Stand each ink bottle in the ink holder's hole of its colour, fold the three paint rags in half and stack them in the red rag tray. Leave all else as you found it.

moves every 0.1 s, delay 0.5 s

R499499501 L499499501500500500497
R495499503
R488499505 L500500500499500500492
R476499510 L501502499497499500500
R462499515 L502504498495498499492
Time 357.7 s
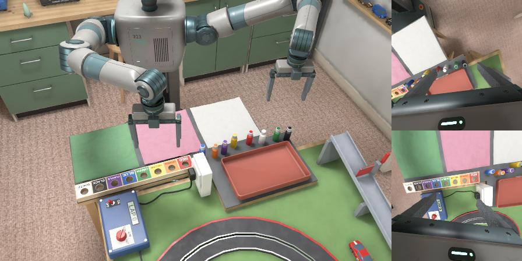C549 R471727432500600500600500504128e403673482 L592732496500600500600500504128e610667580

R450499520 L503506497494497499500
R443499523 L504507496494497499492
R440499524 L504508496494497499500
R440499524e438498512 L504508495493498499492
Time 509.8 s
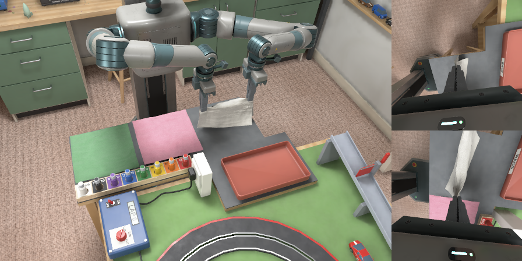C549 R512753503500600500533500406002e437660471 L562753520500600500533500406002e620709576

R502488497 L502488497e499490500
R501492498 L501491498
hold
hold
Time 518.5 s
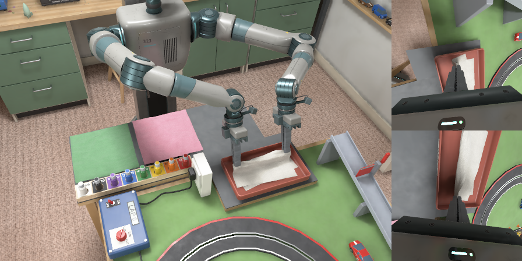C549 R544772445513593464530462413002e454680471 L594772463513593465531463412002e617717565

R497505505 L497505506
R498502503
hold
hold
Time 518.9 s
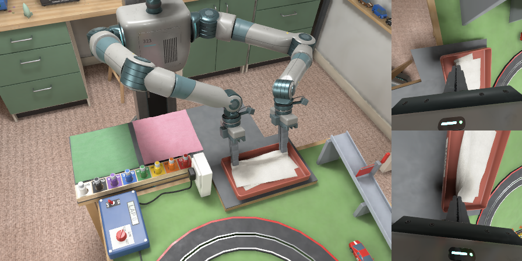C549 R542776449513593464530462413002e455680470 L593776466512593465531463412002e618719568

hold
R499496500 L499496500
R500493500 L500493499
R500487498501500501500 L500486497500500500500
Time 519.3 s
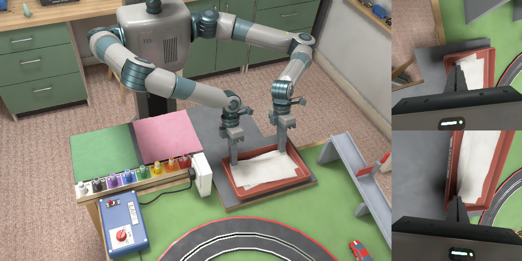C549 R542777450513593464530462413002e455681470 L592777468512593465531463412002e618720569

R500481497 L500480496501500500500
R500475495502500501500 L500474495502500501500e497488489
R501471495502500500500 L501470495e497485489
R501468496502500501500 L501468495502500501500e497483489
R500468496503500501500 L500467496502500500500
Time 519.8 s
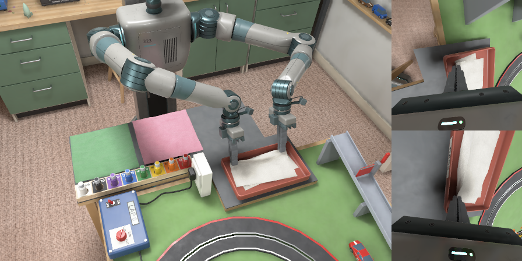C549 R542776450513593465530462412002e455680470 L593776467512593465531463412002e618719569

R500467498503500501500 L499467497503500500500
R498467498503500501500 L498467498503500501500
R497467499503500501500 L498466499504500501500
R497467499503500501500 L497466500504500501500
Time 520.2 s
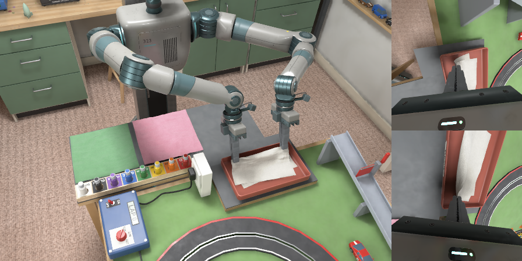C549 R543769448512594467531465412002e454678471 L593769466511594467531465412002e618716566

R497467500503500501500e501489505 L497466500504500501500
R497467501504500501500e502489505 L497467500503500501500
R495467503504500501500 L495467502504500501500
R493469506504500502500 L492469505504500501500
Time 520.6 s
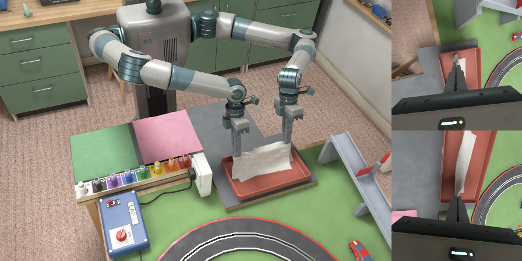C549 R543757447510595470531469410002e452674472 L593757464510595470531468410002e616709562

R488474512505500502500 L488474512505500501500
R483480517506500502500 L484479518505500502500
R480488523506500502500 L480487523506500502500
R478494526506500502500 L478494526506500502500
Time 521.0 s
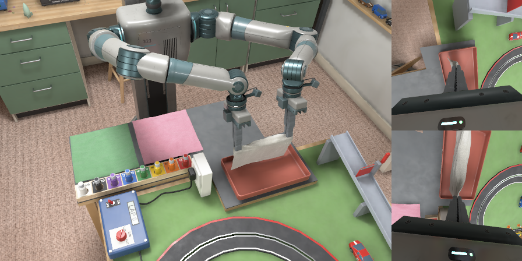C549 R542747447509596474532473409002e452669473 L592746464509596474532473409002e615704559

R479502526506500502500 L478501526506500502500
R480508525506500502500 L480508525506500502500
R484515520506500502500 L484515520506500502500
R488520514505500502500 L489520514505500502500
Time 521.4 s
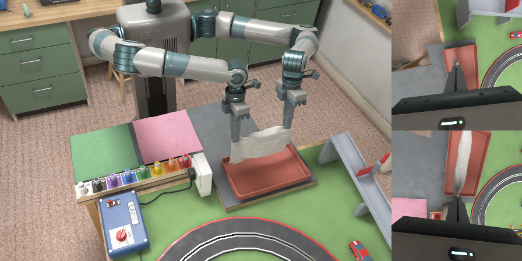C549 R538739451507598480532479408002e448665473 L588739469507598480532478408002e614700557

R493520508 L494520508504500501500
R496518504503500501500 L496518504503500501500
R498513502 L498513502
R498509501 L498508501
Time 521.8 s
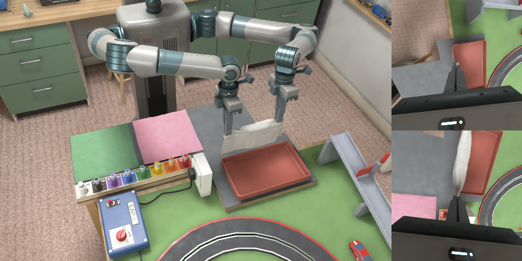C549 R532741459505599486533485407002e443665471 L582741477505599486533485407002e614701558

R498506503 L498506503
R497505506 L497505506e501502502
R496508510 L496507510e503501507
R495510513 L495509513
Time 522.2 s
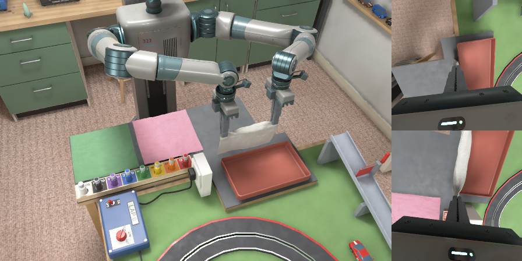C549 R530748461503599490533489406002e443668470 L580748478504599490533489406002e615704558

R494512515 L494511515
R493512516 L494512516
R493512516e500500500 L494512516
R493512516 L493512516
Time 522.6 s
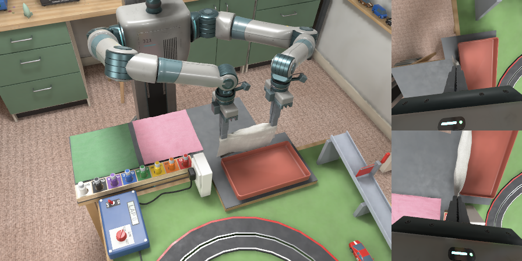C549 R530750462503599490533489406002e443669469 L580750480504599490533489406002e615705560

R493512516 L493512516
R493512517 L493512517
R493512516 L493512517501500501500
R494512516 L493512517
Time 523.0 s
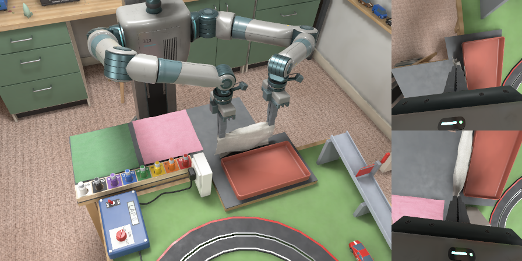C549 R528755467503599490533489406002e442669469 L578754485504599490533489406002e617706563

R494513516 L494512516
R494513516 L494513515
R494513516 L494513515
R494513515 L494513515
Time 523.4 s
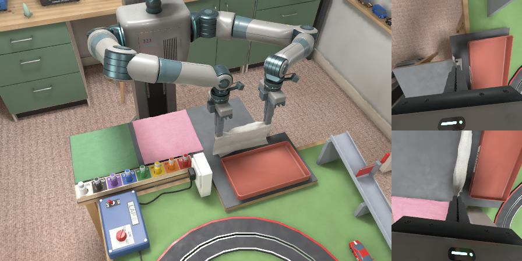C549 R526759472503599490533489406002e442669469 L576759490504599490533489406002e618708567

R494514515 L494513515
R494514515 L494514515
R494514515 L494514515
R494514515 L494514515
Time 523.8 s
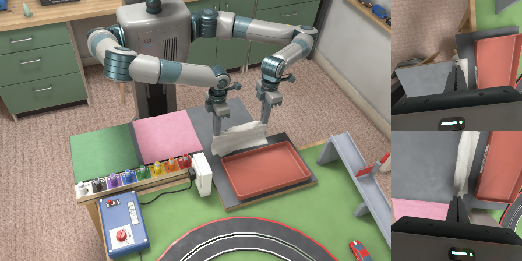C549 R524763477503599490533489406002e443670469 L575763495503599490533490406002e619711571

R494514515 L494514515
R494514515 L494514515
R494514515 L494514515
R494514514 L494514515
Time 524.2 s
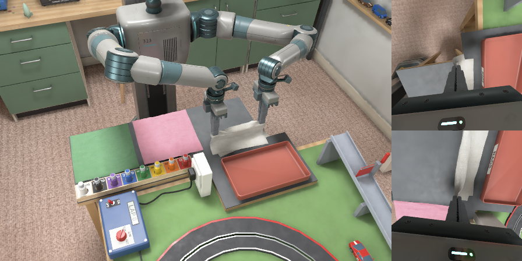C549 R523768482503599490533489406002e443671468 L573768499503599490533490406002e620713574

R494513514 L495513514
R495511512 L495511512
R496509509 L496508509
R497506506 L497505506
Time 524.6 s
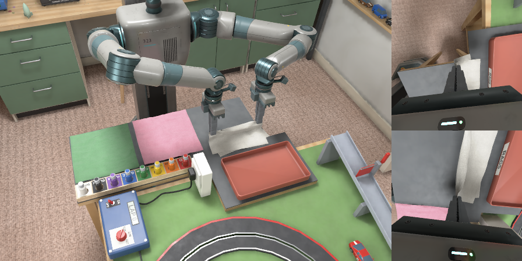C549 R521773487503599490533489406002e445672468 L571773504503599490533490406002e621715577

L498502504
L499500502500500499500
hold
hold
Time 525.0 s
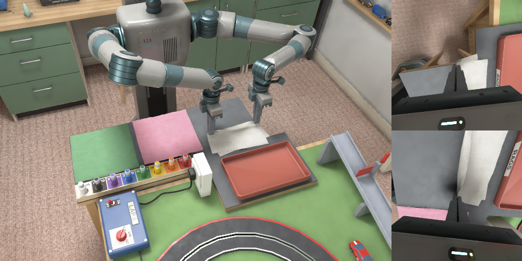C549 R520777491503599490533489406002e446674468 L570777508503599490533490406002e621716580

hold
R499499501500500500523 L499499500500500500523
hold
hold
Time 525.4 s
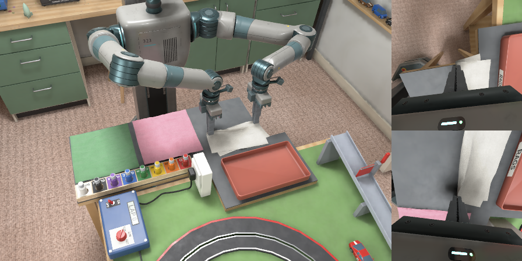C549 R520778491503599490533490406002e446674468 L570778509503599490533490406002e621717581

hold
hold
hold
hold
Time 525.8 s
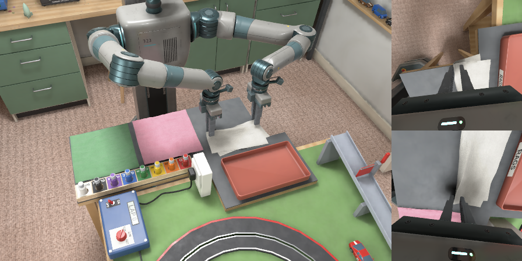C549 R520778491503599490533490406025e447674468 L570778509504599490533490406025e621717580

hold
R499493501 L499493501
R499486500500500500503e498491503 L499486501500500500503
R498476500 L499475500
R498471498 L498470499500499500500e500486496
R498473496 L499472496500495500500
R499479493 L499478492500490500500
R499488492501500500500 L500487490501484501500
R500493492 L501492489501480501503
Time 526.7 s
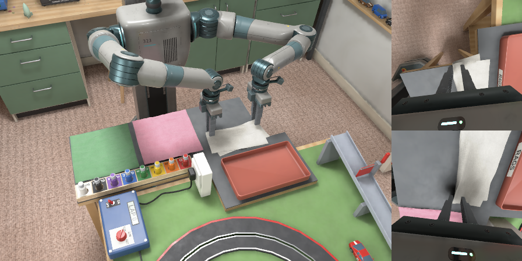C549 R520776491503599490533490406028e446672469 L570776509503599490533490406028e621716580

R499497493502500500500 L501496489501477501500
R499498494 L501498488501476501500
R499500493502500500500 L500500487501476501500
R499500492501500500503 L500501486501477501500
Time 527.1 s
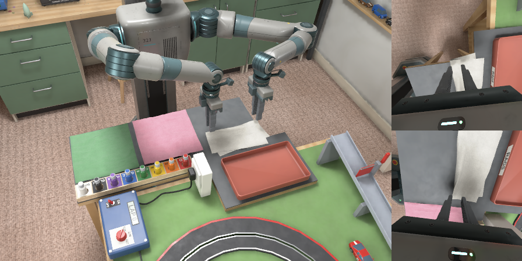C549 R519768490503599490533490406028e443668470 L570768507504599490539490408028e621712578

R499501491501500501500 L501502486500477501500
R499501492501500501500 L501502486500477501503
R499502492 L501502487500476501500
R499502491502500500500 L501502487501476501500e496499486
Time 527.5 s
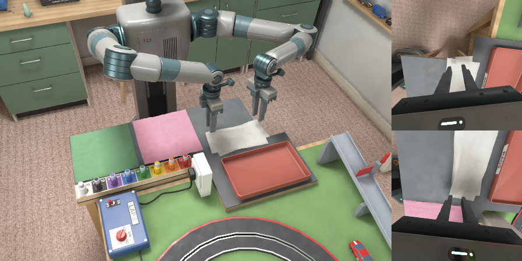C549 R520767487503600492533492406028e442669468 L571767503504600493561492421031e620712573

R498502491 L500502486501477501500
R498502491502500500500 L500501486501477501500
R499501491 L500500485500477502500
R500501491501501500500 L500501486500476502500
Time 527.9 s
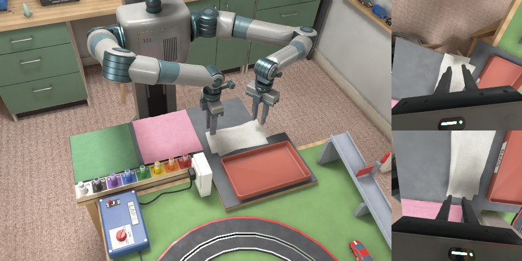C549 R520768484502600494533493406031e441671467 L571767498504600494580493440034e618712569

R499502491501500500500 L501502486500476502500
R499502491502500501500 L501502486501477501503
R498502491 L500501486501477501500
R499502491 L500501486501477501500
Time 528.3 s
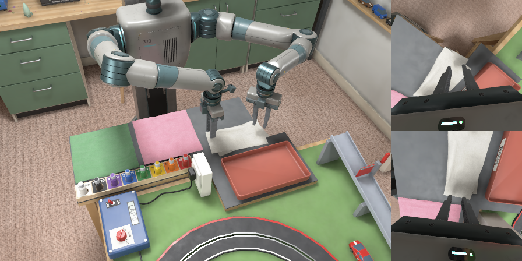C549 R520769481502600496533495406031e440673466 L572768494504600497593495463034e617712564

R499501491501500500500 L500501487501476501500
R499501491501500500500 L500501487500477501500
R499501492 L500501487500479501500
R499501493501500500500 L500501488500481501500
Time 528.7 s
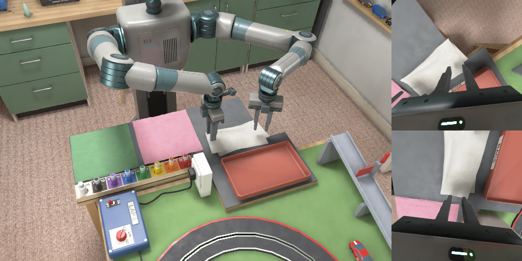C549 R520769478501600497533497406031e439676465 L573769489502600498599497489037e616713560

R499501495 L500501491500485501500
R499500497 L500500494500490500500
R499500498 L499499498500495500500
hold
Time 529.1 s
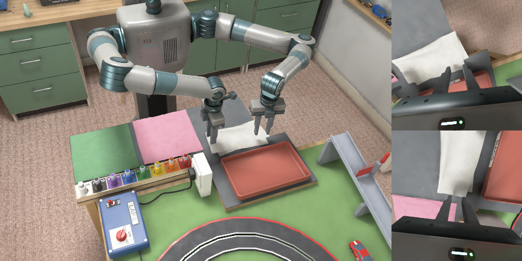C549 R520770475501600499533499406031e439677464 L573770484501600500599499516037e614714557

hold
R499499501 L499499500
hold
hold
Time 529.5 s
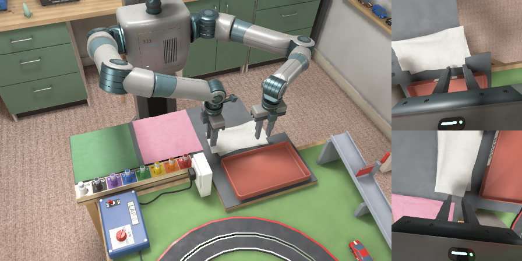C549 R520771473500600500533500406031e438678464 L573771481500600500595500532037e613714555

R499503501 L499503501
R499508500 L499508501
R498515500 L500515500e500504500
R498519500e504512497 L500520499
R498521500501501500500e506511498 L500521499
R498519500e506511498 L499519499
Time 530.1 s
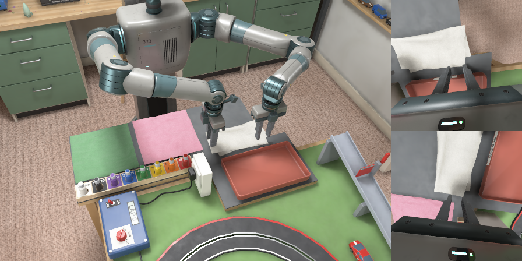C549 R520771473500600500533499406031e438678464 L573771481500600500594500533037e613714555

R498515500e505511498 L499515500
R498510500500500500500e503510498 L499510500
hold
hold
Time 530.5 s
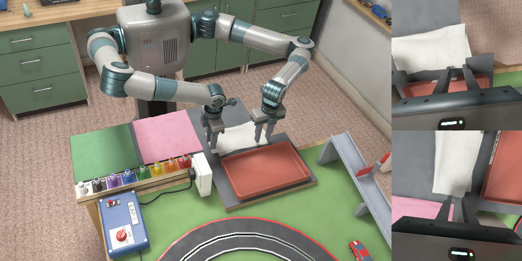C549 R520777473500600500533500406031e439681463 L573777481500600500595500533037e613715555

hold
hold
R499500501 L499499501
R499501501 L499501501
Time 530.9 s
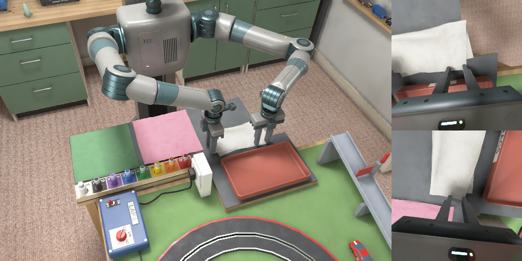C549 R519781472500600501532501405031e440684463 L573781480500600500595500533037e613717555

R499502501 L499502501
R499503500 L499503500
R499503500 L499503500
R499503500 L499503500
R499503501
R499503501
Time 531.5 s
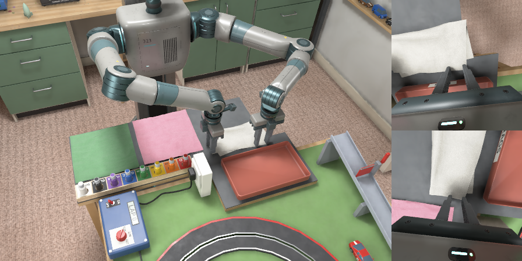C549 R519781473500600500532500405031e440684462 L573782480500600500595500533037e613718555

R499504501
hold
hold
R499503500500500500496 L499502500500500500494
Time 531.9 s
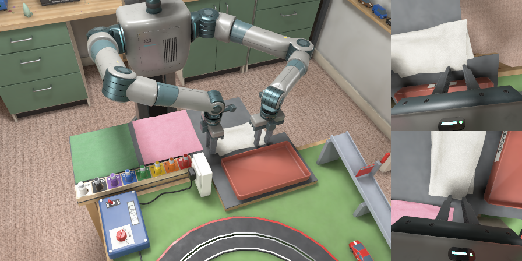C549 R519782473500600500532500405031e440685462 L573782480500600500595500533037e613718555

hold
R499502500
hold
R499502501500500501493 L499502501500500500492
hold
L499501501
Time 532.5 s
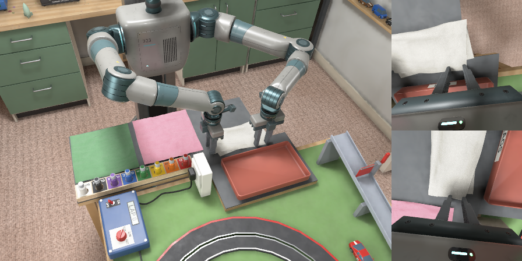C549 R519783473500600500532500405028e440685462 L573782480500600500595500533032e613718555

hold
R498501501500500500494 L499502501500500500493
hold
R498502501
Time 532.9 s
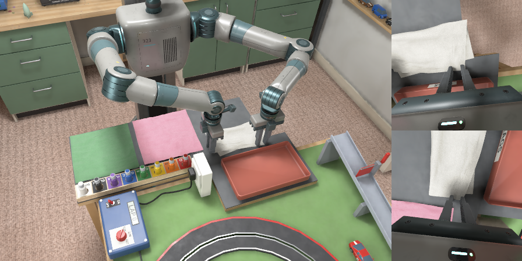C549 R520783472500600500532500405022e441685462 L573782480500600500594500533025e613718555

hold
R499502501500500500494 L499501501500500500493
hold
L499502501
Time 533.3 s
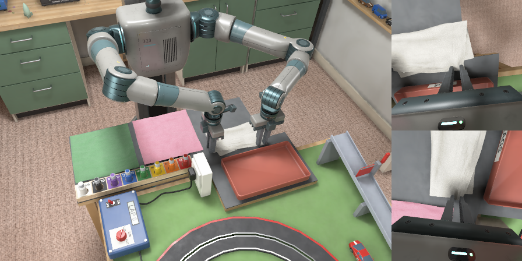C549 R520783473500600500532500405016e441685462 L573782480500600500594500533019e613718555

hold
R498502501500500500496 L499502501500500500495
hold
R498502500500500500503
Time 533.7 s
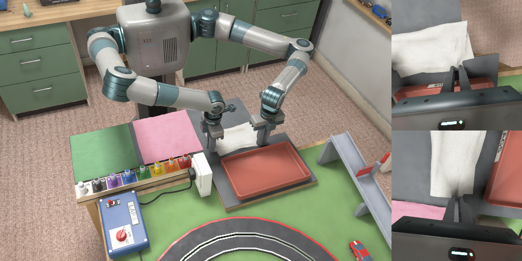C549 R520783473500600500532500405011e440685462 L574782480500600500594500533013e613718555

hold
R498502500500500501495
hold
hold
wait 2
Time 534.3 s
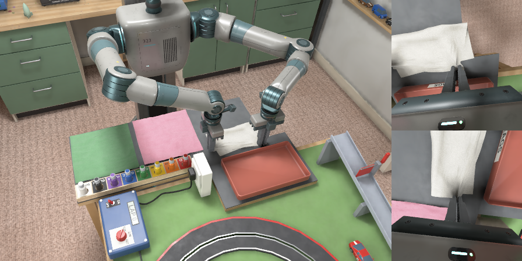C549 R520783473501600500532500405005e440685462 L574782480500600500594500533008e613718555

hold
hold
hold
hold
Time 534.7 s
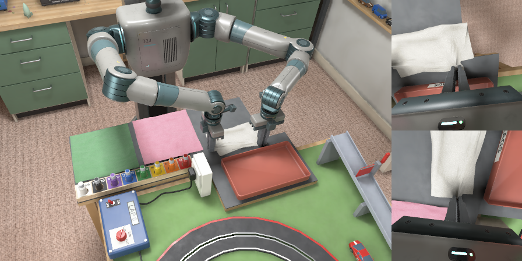C549 R520783473500600500532500405005e441685462 L574782480500600500594500533008e613718555

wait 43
R498500501 L499501501
R498498501 L498499502
R498493501 L498494503
R498488501 L497489505
R499481501 L497482507
R499477501 L496477508500500499495
R499473501499500499500 L496473509499500499500
R499471501498500499500 L496471510498500499500
R499472501497499499500 L497471509497500499500
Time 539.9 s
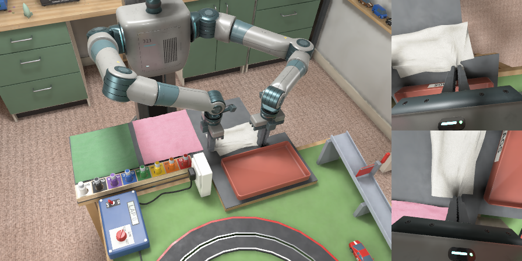C549 R520782473500600500532500405002e440684463 L573782481500600500594500533006e613718556

R499480502 L498480507
hold
R499497501500500500500
hold
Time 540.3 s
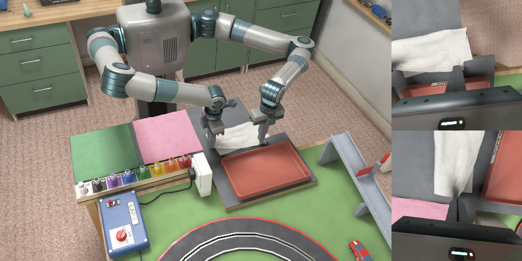C549 R520774473500600499532499405002e439679463 L573775483500600500594500533000e614714557

hold
L498498501
L499499501
hold
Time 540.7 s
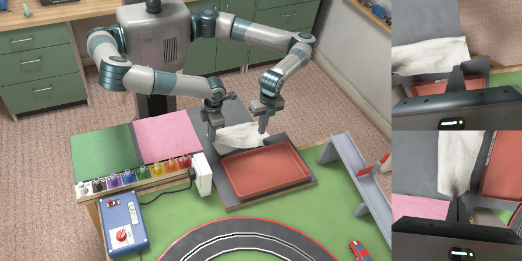C549 R519768473501600497533497406002e438676464 L572769485501600497594500533000e615712559

hold
R500501500 L498501498500500500510
R501503500 L496503496500500500518
R502507500501500500500 L493506492501500500500
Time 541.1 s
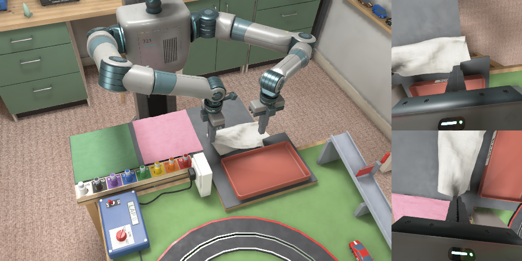C549 R520768473501600497533497406002e438676464 L572769485501600497594500533000e615712559

R503510500 L491509490501500500530
R504511500 L490510488501500500500
R505511500501500500500 L490511488501500500539
R505510500501500500500 L490510489501500500500
R504509500 L491509490501500501503
R503507500 L493507492
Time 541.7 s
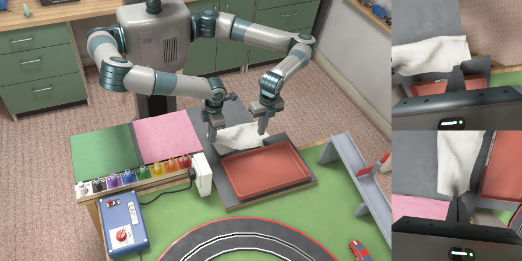C549 R520770473500600498533498406002e439678464 L571770483501600498594500533000e614713556

R501505500 L495504495
hold
hold
R499499501 L499499500
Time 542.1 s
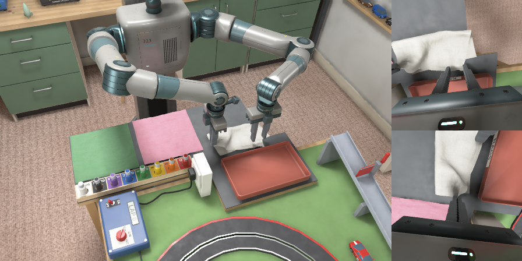C549 R522774473500600499533499406002e441681464 L568774479501600499594500533042e612715551

R499499501501500500500 L499499500
hold
hold
R499499500
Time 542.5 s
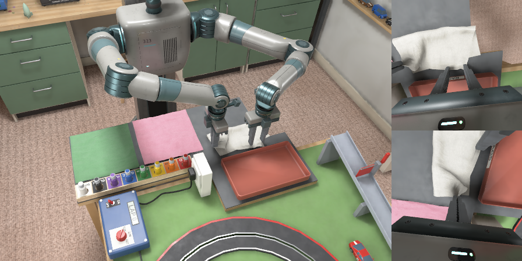C549 R523776472500600499533499406002e442682464 L567776478500600500594500533042e611716550

hold
L499501501
R499499501 L499504501
L499509501
